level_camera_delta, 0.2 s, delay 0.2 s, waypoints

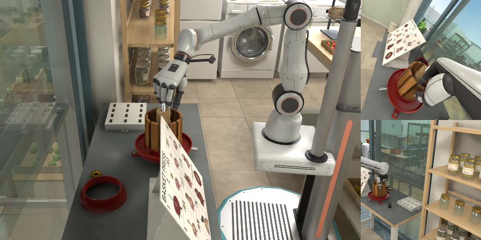R -17 697 1311, -7 99 -11, -50 -14 -85, 7, tips 21 46 177, 22 86 179, 10 63 94, -15 60 83, -31 58 75. Base. Camera 870, 1 49 87, 100 -2 0

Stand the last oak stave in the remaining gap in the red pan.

R499481500500501500499t500501500i500502500m499499509r500498509l501499507 B500500500
